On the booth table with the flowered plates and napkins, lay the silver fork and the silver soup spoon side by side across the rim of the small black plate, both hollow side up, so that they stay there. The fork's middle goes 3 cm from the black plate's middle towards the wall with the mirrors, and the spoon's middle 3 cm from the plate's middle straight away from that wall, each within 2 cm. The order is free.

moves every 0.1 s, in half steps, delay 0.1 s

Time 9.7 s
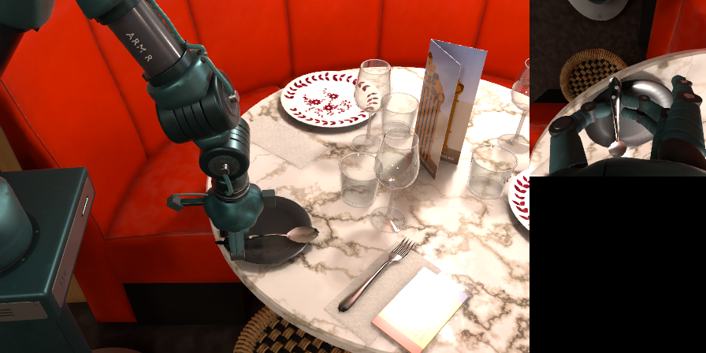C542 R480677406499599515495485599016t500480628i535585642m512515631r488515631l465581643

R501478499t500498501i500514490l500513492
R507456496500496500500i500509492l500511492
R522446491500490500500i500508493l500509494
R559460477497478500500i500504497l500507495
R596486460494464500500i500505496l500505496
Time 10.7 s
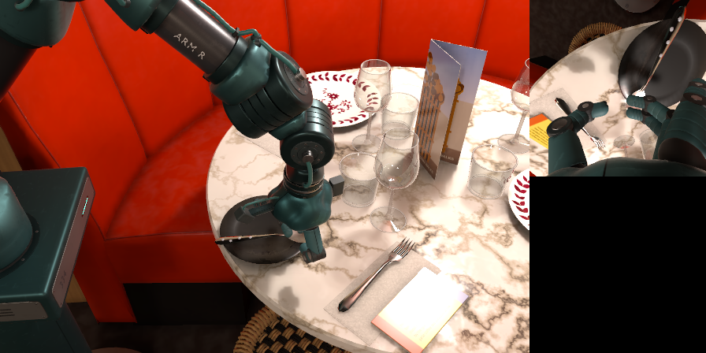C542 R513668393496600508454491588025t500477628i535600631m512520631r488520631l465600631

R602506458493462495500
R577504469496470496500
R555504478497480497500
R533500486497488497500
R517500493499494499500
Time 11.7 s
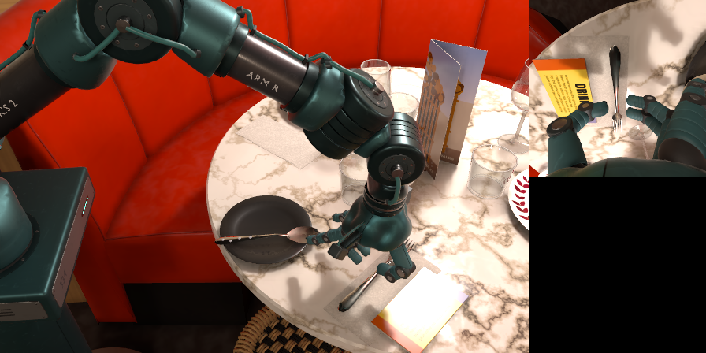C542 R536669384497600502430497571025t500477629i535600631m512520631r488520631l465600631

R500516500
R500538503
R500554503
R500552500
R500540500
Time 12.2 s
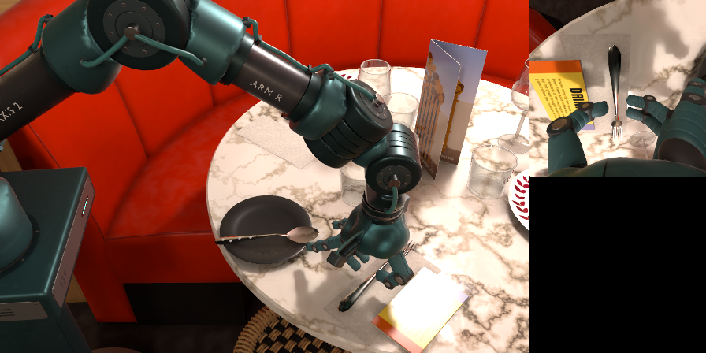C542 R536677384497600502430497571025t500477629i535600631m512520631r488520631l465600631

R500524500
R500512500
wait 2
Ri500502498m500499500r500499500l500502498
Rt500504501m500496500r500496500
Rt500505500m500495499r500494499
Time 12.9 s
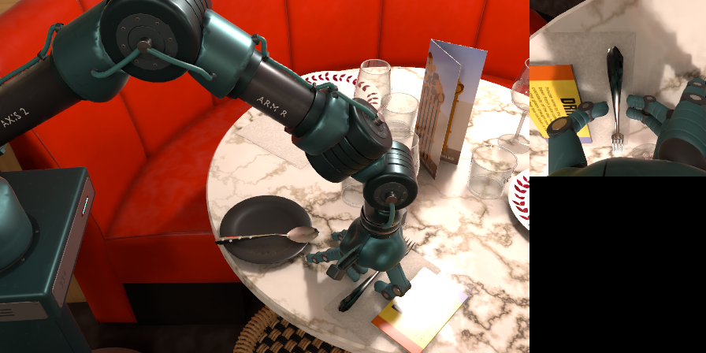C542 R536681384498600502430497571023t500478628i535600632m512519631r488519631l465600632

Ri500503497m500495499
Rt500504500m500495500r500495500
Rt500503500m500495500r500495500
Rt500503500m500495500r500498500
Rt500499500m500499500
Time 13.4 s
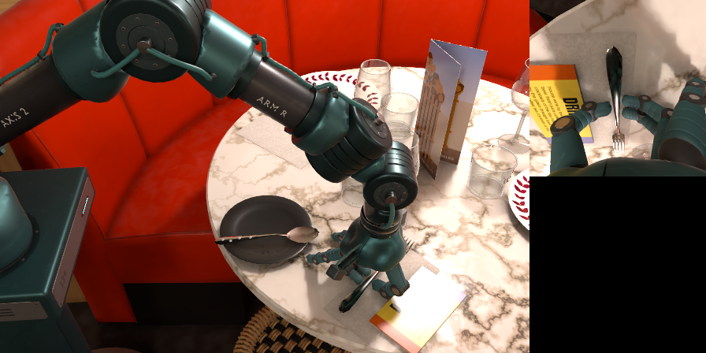C542 R536681384498600502430497571013t500482628i535599632m512513631r488513631l465600632

Rt500506497i500502498m500495497r500494497l500501499
Rt500511493i500499501m500490494r500489494l500498501
Rt500515492i500496503m500487493r500487493l500495504
Ri500494505l500494504
Ri500494505l500495504
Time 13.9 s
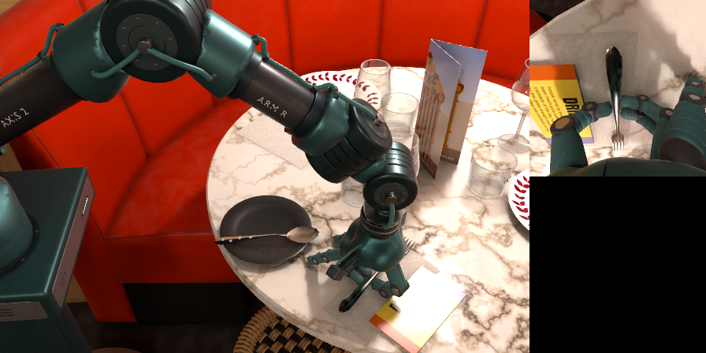C542 R536682384497600502430497571010t500483627i535596635m512511630r488511630l465595636

Ri500493505r500488494l500495503
Rt500514492i500495504l500496503
Ri500496503m500488493r500487493
Rl500494504
R500496500499498499500l500496503
R500486500
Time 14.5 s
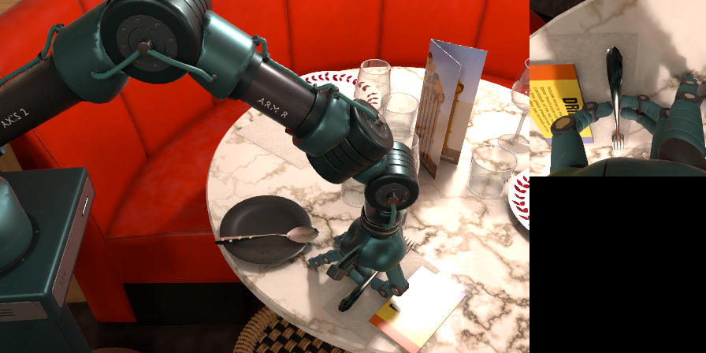C542 R536681384497600503430496571010t500483628i535593638m512511630r488511630l465592638

R500468500499500499500
R500452500
R501446499
R500454500
R500468500
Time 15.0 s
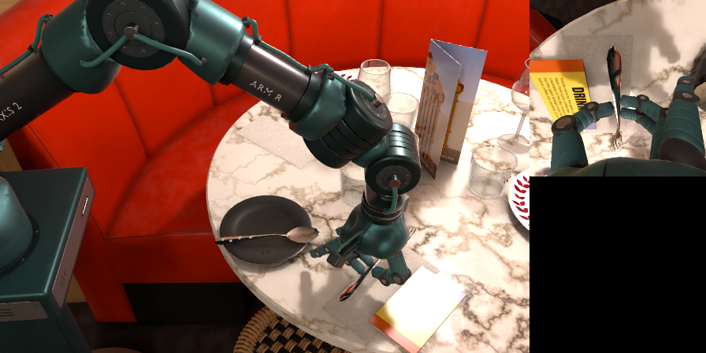C542 R536672384497600502429496571008t500485626i535590640m512511631r488511631l465589640

R500480500t500512494m500487491r500487491
hold
hold
hold
R481500506500512500500
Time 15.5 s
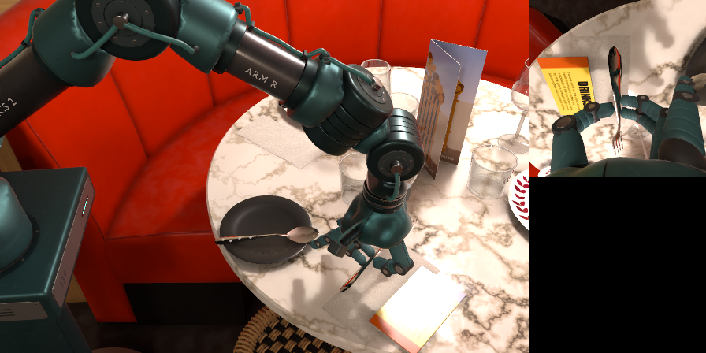C542 R536668384497600502429496571008t500485626i535590640m512511631r488511631l465589640

R459498515500526500500
R433496530500540500500
R417498545501546501500
R410498558503544500500
R408500568503540500500t500511495m500486491r500486491
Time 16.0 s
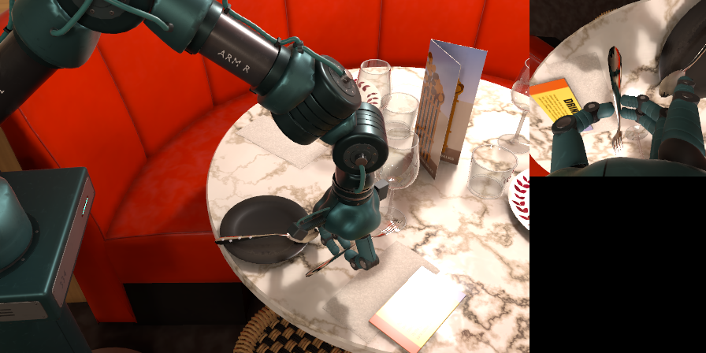C542 R521668391498600503453496588008t500485626i535590640m512511631r488511631l465589640

R412498575501536501500
R415498578501532501500
R417498579501528501500
R419500580501528501500
R427510575501526501500
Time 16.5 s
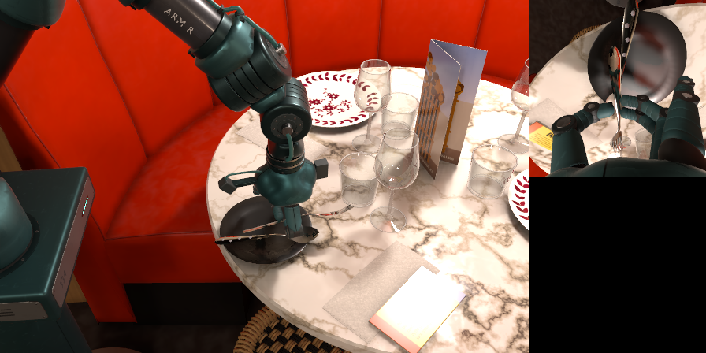C542 R498668411500600505482495598007t500485627i535590640m512511631r488511631l465589640

R438522563501520501500
R461536537501512501500
R484542515
R499538501
R503524500
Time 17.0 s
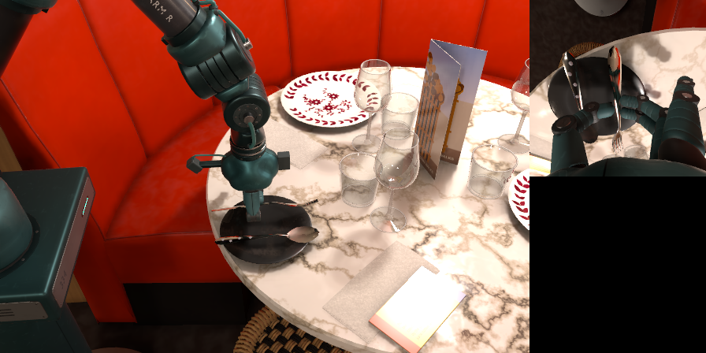C542 R487675422500600505495495600007t500485627i535590640m512511631r488511631l465589640

R501510499
hold
Rt500511496m500486490r500486490
hold
hold
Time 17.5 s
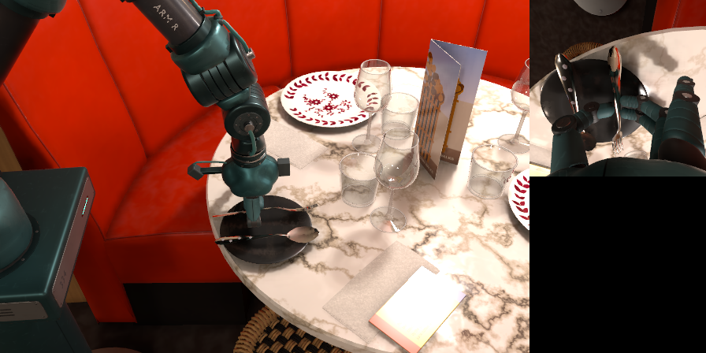C542 R487677422500600506495494600008t500485627i535590640m512511631r488511631l465589640

Rt500505498m500492495r500492495
R500504500t500500499m500500501r500499500
Rt500499500m500501500r500501500
hold
Rt500499500m500502500r500502500
Rt500498500m500502500r500502500
Rt500494501i500501499m500507501r500507501l500501499
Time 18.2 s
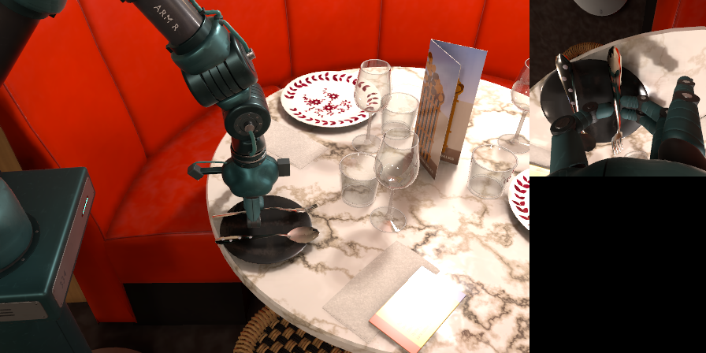C542 R487677422500600506495494600011t500483626i535590640m512512631r488512631l465589640

R501498499t500491501i500507495m500511500r500511500l500507495
R501490499t500490502i500505496r500509500l500506496
R500480500t500495501i500511491m500504499r500504499l500512491
R497462500t500499501i500508493
R492444499t500502501i500508493m500498500r500499500
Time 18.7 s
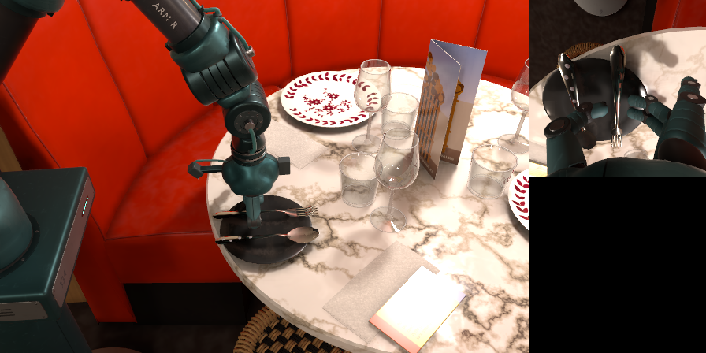C542 R487674422500600506495494600028t500475628i535596635m512522631r488522631l465597634

R470428500497500500500i500505496l500504496
R448426498494500500500m500499500
R436428498494500500500l500502498
R439438498494500500500
R453454499
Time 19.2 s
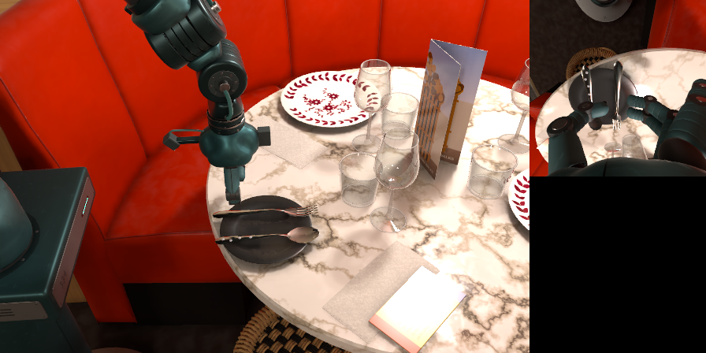C542 R476656421500600502495498600025t500477628i535603629m512520631r488521631l465602630

R469470501497500503500
R482482500
R490490498499500501500
R496496498
hold
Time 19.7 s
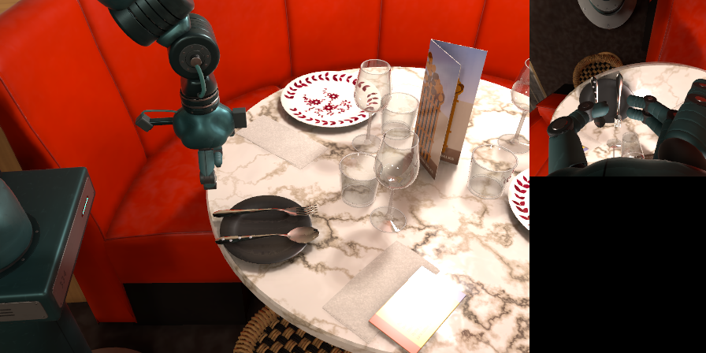C542 R470650421500600500495500600025t500477629i535602629m512520631r488521631l465602629

hold
hold
hold
hold
hold
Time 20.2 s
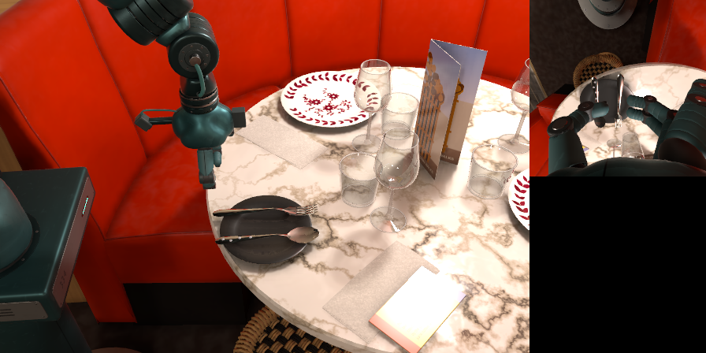C542 R470650421500600500495500600025t500477629i535602629m512520631r488521631l465602629

hold
hold
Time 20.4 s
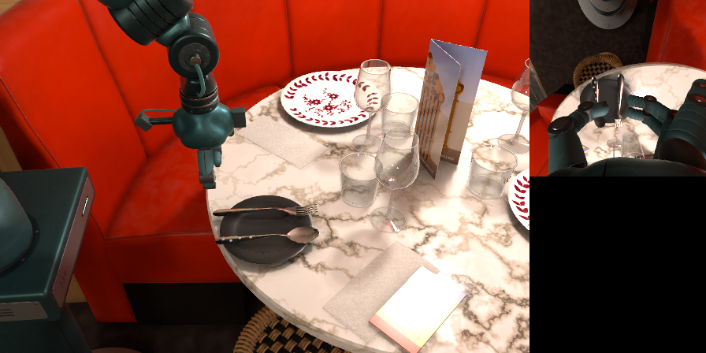C542 R470650421500600500495500600025t500477629i535602629m512520631r488521631l465602629

hold
hold
hold
hold
hold
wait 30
done
